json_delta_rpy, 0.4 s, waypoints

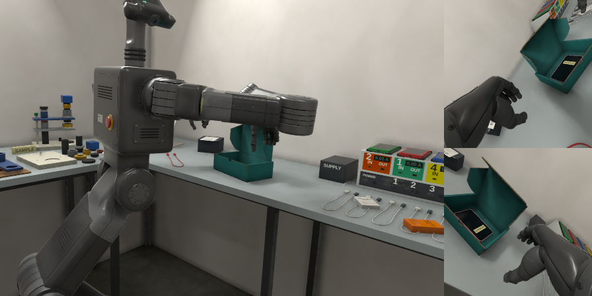R 451 -107 162, 12 4 -99, 94 31 12, 84, tips 15 -3 125, 21 96 125, 4 96 125, -13 97 121, -27 95 107. L 434 311 176, 16 -6 -98, -92 35 -17, 32, tips 15 -23 125, 21 -70 126, 3 -70 125, -13 -70 122, -27 -72 109. Base. Camera -407 -1064 395, 57 80 -19, 82 -57 5

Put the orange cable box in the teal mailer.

{"right": {"position": {"x": 12.7, "y": -72.4, "z": 16.7}, "rotation": {"roll": 0.7, "pitch": -2.9, "yaw": 5.2}, "thumb": {"thumb_x": 0.1, "thumb_y": 0.9, "thumb_z": 0.0}, "index": {"index_x": 0.0, "index_y": 0.2, "index_z": 0.0}, "middle": {"middle_x": 0.0, "middle_y": 0.7, "middle_z": -0.8}, "ring": {"ring_x": 0.0, "ring_y": 0.1, "ring_z": 0.0}, "little": {"little_x": -0.4, "little_y": 1.7, "little_z": -1.0}}, "left": {"position": {"x": -0.3, "y": -0.6, "z": -0.2}, "rotation": {"roll": 0.1, "pitch": 0.1, "yaw": 0.0}, "grip": 0.34, "thumb": {"thumb_x": 0.1, "thumb_y": -0.1, "thumb_z": 0.0}, "index": {"index_x": 0.0, "index_y": 0.2, "index_z": 0.0}, "ring": {"ring_x": -0.2, "ring_y": 0.6, "ring_z": 0.2}, "little": {"little_x": 0.1, "little_y": -0.2, "little_z": 0.0}}, "base": {"forward": 0.0, "left": -0.3, "turn_left": 0.0}}
